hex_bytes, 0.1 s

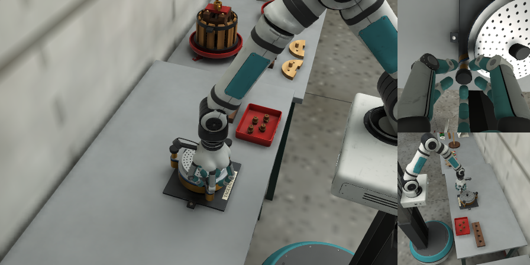R 48 897 737, 1 100 0, 95 -1 32, 42, tips 0 -30 146, 27 -9 146, 17 23 145, -17 23 145, -27 -9 145. Base. Camera 1010, 1 69 72, 100 -2 0

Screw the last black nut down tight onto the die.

8008008007FB804583B63800800800800800800800800800800800800800800800800800800
